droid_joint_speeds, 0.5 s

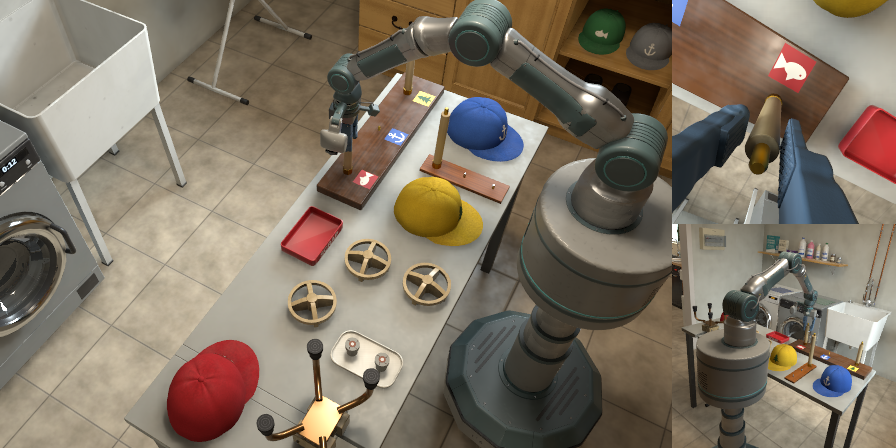R joints -15 58 73 0 49 -10, 680 179 158, -1 0 -100, -43 90 0, 34. Torso joints 323. Base. Camera -143 1102 1422, 41 -44 -80, -73 -68 0

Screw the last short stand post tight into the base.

[0.04, -0.05, 0.12, -0.01, -0.08, -2.27, 0.63, 0.000, 0.000, 0.000, 0.000]
